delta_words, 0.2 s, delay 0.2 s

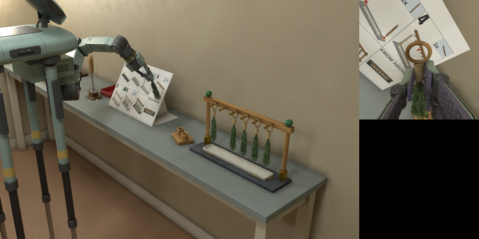R -152 634 2017, 54 76 35, 83 -55 -8, 13. Base. Camera 892, 0 40 92, 100 -1 0

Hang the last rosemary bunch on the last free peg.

R right 70 down 20 near 112 tipaway 12 cw 11 tipleft 2 close 3 B500500500
